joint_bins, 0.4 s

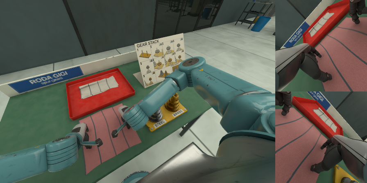R joints 84 33 -110 128 -154 87 -72, 409 -101 14, 0 0 -100, 100 -3 0, 46, tips 15 4 125, 15 87 125, 6 43 73. L joints 78 34 -104 128 24 -87 101, 412 94 14, 0 0 -100, -100 2 0, 48, tips 15 -3 125, 15 -89 125, 6 -43 75. Torso joints 268. Base. Camera 152 -38 523, 60 -32 -73, -48 -88 0

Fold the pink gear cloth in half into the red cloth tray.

128 128 128 128 128 128 128 42 129 139 126 128 118 126 128 128 126 128 128 128 128 129 128 128 86 127 124 128 127 133 128 128 128 128 128 128 128 128
